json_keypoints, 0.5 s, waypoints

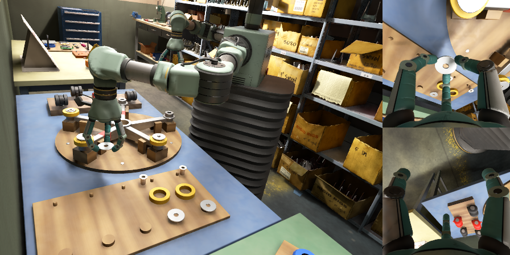R 428 -144 199, 0 0 -100, 0 100 0, 142, tips 0 -82 147, 71 41 147, -71 41 147. L 269 633 117, 0 0 -100, 53 -85 0, 40, tips 0 27 146, 25 -14 146, -25 -14 146. Base. Camera -177 1191 523, 29 -86 -42, -92 -37 12
{"right": {"points": [428.5, -144.0, 319.4, 428.3, -225.2, 199.5, 428.2, -63.1, 199.3], "thumb": [0.0, -81.8, 146.7], "index": [70.7, 40.8, 146.7], "middle": [-70.7, 40.8, 146.7]}, "left": {"points": [269.4, 632.4, 237.4, 285.4, 607.2, 117.4, 253.6, 658.2, 117.5], "thumb": [0.0, 27.2, 146.1], "index": [24.7, -14.3, 146.4], "middle": [-24.7, -14.1, 146.1]}, "base": [0.0, 0.0, 0.000]}

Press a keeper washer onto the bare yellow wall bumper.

{"right": {"points": [428.1, -144.0, 319.5, 428.0, -225.0, 199.5, 428.0, -62.9, 199.5]}, "left": {"points": [394.5, 560.3, 264.4, 408.4, 540.1, 144.8, 384.3, 578.8, 144.1], "thumb": [0.0, 16.4, 142.3], "index": [10.0, -6.3, 140.5], "middle": [-10.7, -8.1, 141.1]}, "base": [-0.1, 0.1, 0.000]}
